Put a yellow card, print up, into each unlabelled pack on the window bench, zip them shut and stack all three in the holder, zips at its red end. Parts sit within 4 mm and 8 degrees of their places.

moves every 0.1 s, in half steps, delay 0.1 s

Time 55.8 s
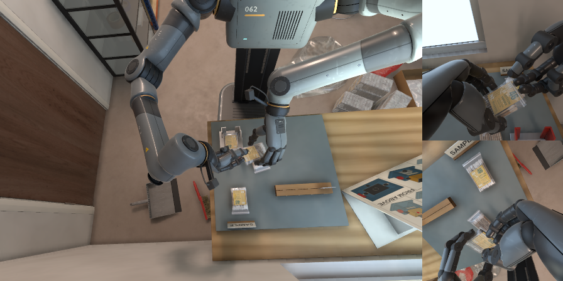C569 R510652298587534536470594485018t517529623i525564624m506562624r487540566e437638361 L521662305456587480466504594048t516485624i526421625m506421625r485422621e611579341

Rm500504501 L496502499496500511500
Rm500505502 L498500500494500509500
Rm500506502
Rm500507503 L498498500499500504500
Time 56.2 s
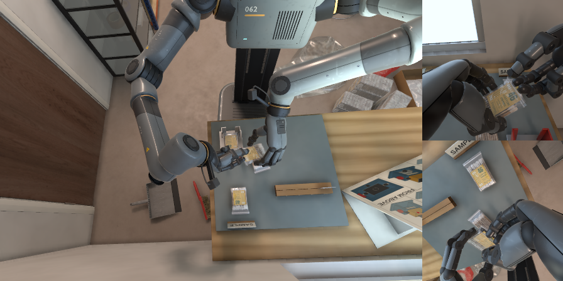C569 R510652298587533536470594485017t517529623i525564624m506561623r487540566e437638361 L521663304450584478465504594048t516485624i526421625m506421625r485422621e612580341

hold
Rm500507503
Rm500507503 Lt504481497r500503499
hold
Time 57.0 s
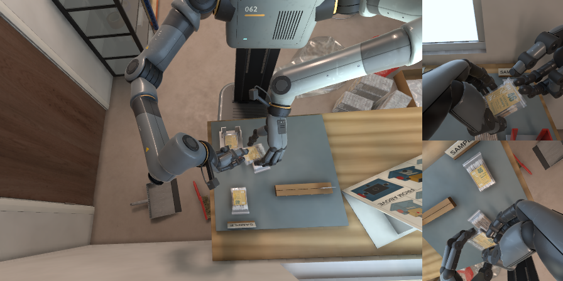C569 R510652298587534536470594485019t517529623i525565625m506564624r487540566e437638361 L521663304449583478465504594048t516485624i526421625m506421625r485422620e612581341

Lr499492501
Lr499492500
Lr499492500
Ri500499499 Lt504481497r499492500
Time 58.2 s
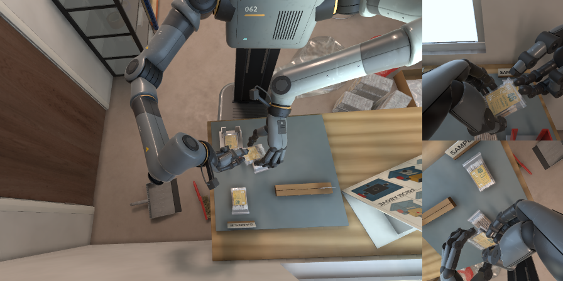C569 R510652298587534536470594485019t517529623i525565625m506565625r487540566e437638361 L521663304448582477465504594048t516485624i526421625m506421625r483403621e613581341

Ri500498499m500506502 L496500501497500507500
L496498501497500506500
Ri500498500 L496496499
hold
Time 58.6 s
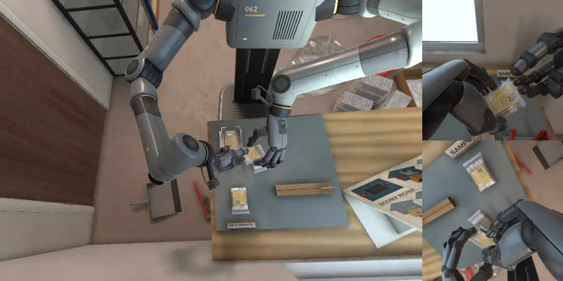C569 R510652298587534536470594485019t517529623i525564624m506564625r487540566e437638361 L521664304445580475465505593048t516485624i526421625m506421625r483403621e613582341

hold
L496498499500502502500
Ri500501500m500499500
Rm500498499 L500500500500500502500
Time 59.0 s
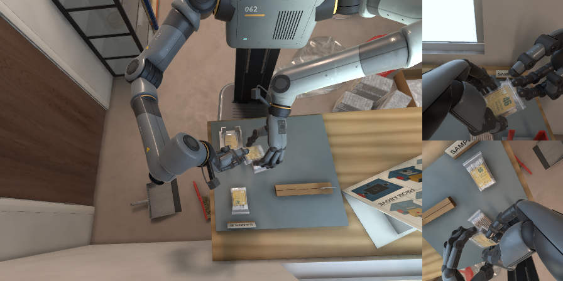C569 R510652298587534536470594485020t517529623i525563624m506569626r487540566e437638361 L520664304444579475465505594048t518485624i526421625m506421625r483403621e613582341

Rm500497499
L500500500502500502500
hold
Rm500499500
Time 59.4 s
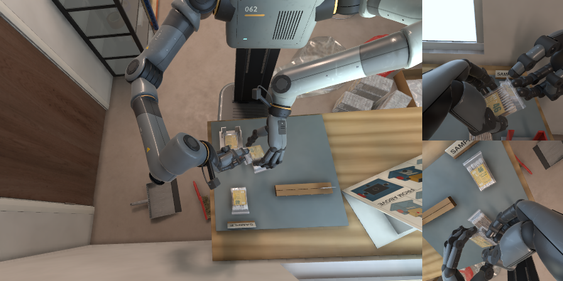C569 R511652298587533536470594485019t517529623i525564625m506565625r487540566e437638361 L520664304443579475465504594048t518485624i526421625m506421625r483403621e614582341

hold
hold
hold
Rm500499499
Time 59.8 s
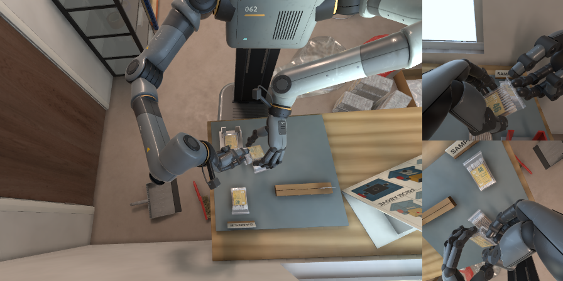C569 R511652298587533536470594485019t517529623i525564625m506565625r487540566e437638361 L520664304443579475465504594048t518485624i526421625m506421625r483403621e614582341

R498498500 L500498500500500498500
R493496497500500502500 L500494500505500487500
R485496493502500502500m500501500 L500486500511500474500
R481506492506500489500 L500482502515500466500
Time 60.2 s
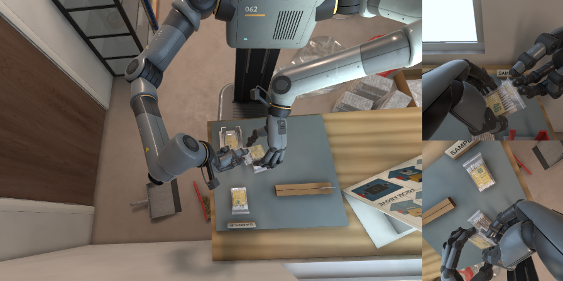C569 R510652298587534536469594485018t517529623i525564625m506564624r487540566e437638361 L521663304449583477465504594048t518485624i526421625m506421625r483403621e613581341

R481520492513502474500 L498482500515500464500
R485532493516502466500 L496484497513498464500
R494536497515500466500 L496484497513498466500
R507530503514500470500 L496486499513500472500e463484501
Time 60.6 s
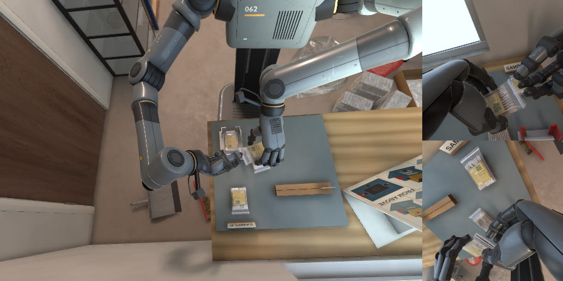C569 R506657296592511538491599495019t517529623i525564625m506565624r487540566e438645363 L521659304476596488466503594048t518485624i526421625m506421625r483403621e604576342

R517520507510500478500 L498488500510500478500
R521510510507500487500 L500494500505500487500
R517504509 L500498500
R511498504
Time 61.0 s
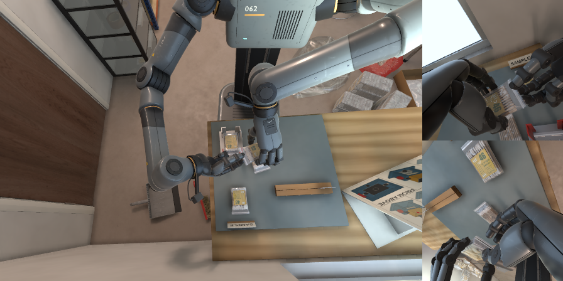C569 R509659298592498538502600501019t517529623i525564625m506565624r487540566e440649364 L521658304486599492466502594048t518485624i526421625m506421625r483403621e599574342

hold
hold
hold
Rt500502500i500498500m500498500
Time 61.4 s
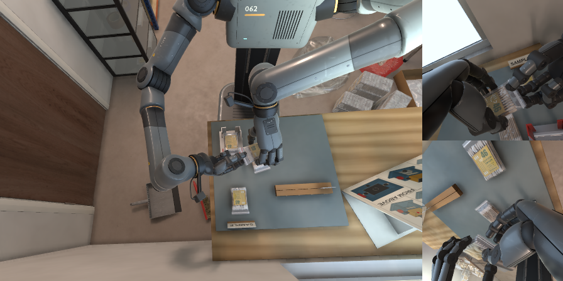C569 R510659298592498538502600501019t517529623i525564625m506565624r487540566e440649364 L521658304486599492466502594048t518485624i526421625m506421625r483403621e599574342

R500500500t500504500i500495500m500496500
Rt500504500m500496500
Rt500504500i500495500m500496500
Rt500504500i500495500m500496500
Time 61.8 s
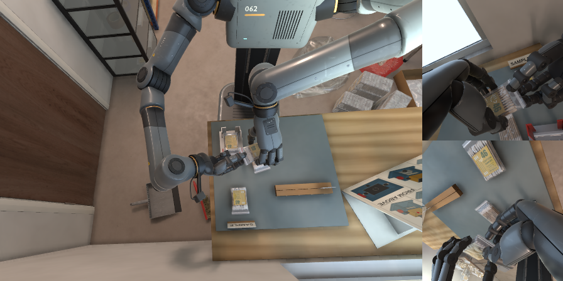C569 R510659298592498538502600501010t517533623i525559625m506560624r487540566e440649364 L521658304486599492466502594048t518485624i526421625m506421625r483403621e599574342

Rt500504500i500495500m500495500
Rt500504500m500495500
Rt500501500i500499500m500499500
Rt501505498i500497498m500498498r500500499
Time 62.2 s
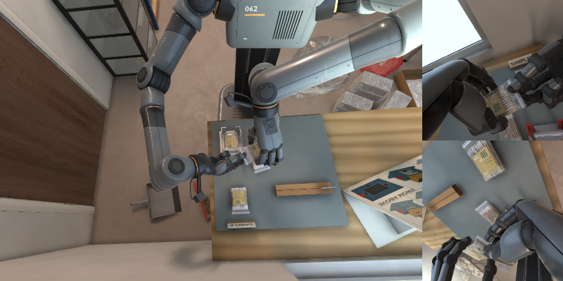C569 R510659298592498538501600501004t517536624i524556625m506557625r487540566e440649364 L521658304486599492466502594048t518485624i526421625m506421625r483403621e600574342

Rt501506498r500500497
Rt501508498i500495499m500496499
Rt501508498i500495499m500496499r500500497
Rt501508498i500494499m500495499r500500497
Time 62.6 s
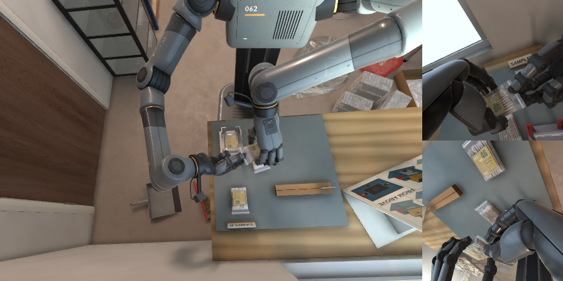C569 R510659298592498538501600501000t517539623i524554624m506556624r487540564e440649364 L521658304486599492466502594048t518485624i526421625m506421625r483403621e600574342

Ri500494498m500495498r500500497
Rt500509497r500500497
Rt501510496i500494497
Rm500496498r500501498
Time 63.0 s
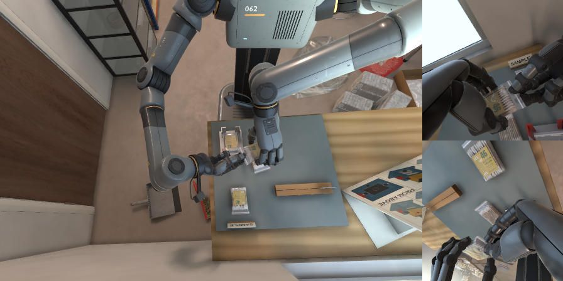C569 R510659298592499538501600501000t517539623i524553624m506555624r487540560e440649364 L521658304486599492467502594048t518485624i526421625m506421625r483403621e600574342

Rt501508497i500495498
Rt500502500i500498500m500499500r500500501
Rt500499500i500501500m500501500
Rt500499500i500501500
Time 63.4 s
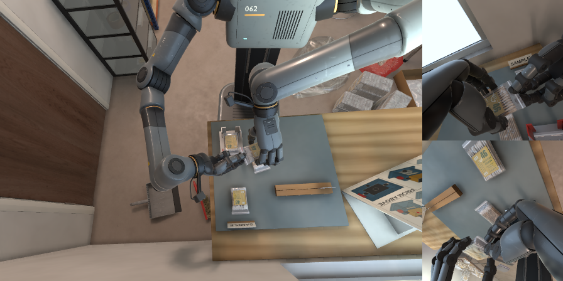C569 R510659298592499538501600500000t517538623i524554625m506555624r487541559e440649364 L521658304486599492467502594048t518485624i526421625m506421625r483403621e600574342

Rt500498500i500502500m500502500
Rt500497500i500502500m500503500
Rt500494500i501507500m500506500r500500501
Rt500489500i501514499m500511500r500500503
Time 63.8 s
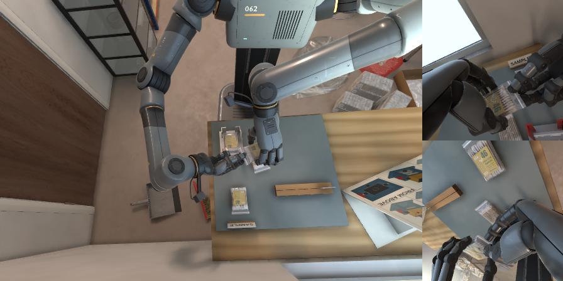C569 R510659298592498538502600501006t517536623i524557625m506558624r487541560e440649364 L521658304486599492466502594048t518485624i526421625m506421625r483403621e600574342

Ri501513500m500508501r500500505
Ri501506500m500505501
Rr500500503
Rr500500502
